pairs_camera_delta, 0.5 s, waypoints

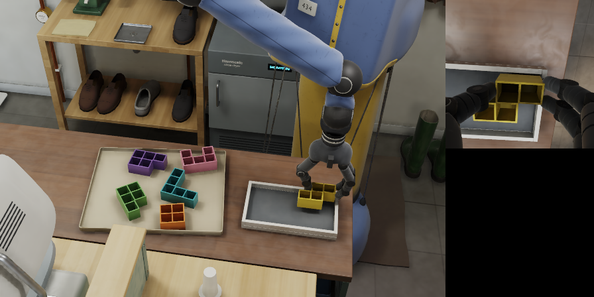R 281 106 1639, -1 73 68, 99 12 -11, 62, tips 0 -43 176, 15 41 178, -15 41 178. Base. Camera 1266, 1 -73 -68

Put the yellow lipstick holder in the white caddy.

position x=+1 y=+7 z=+8 rotation rx=+0.4 ry=+0.3 rz=+0.4 grip=-15 thumb thumb_x=+0 thumb_y=+13 thumb_z=-2 index index_x=+0 index_y=-9 index_z=-1 middle middle_x=+0 middle_y=-9 middle_z=-1 | base forward=+0 left=+1 turn_left=+0.0
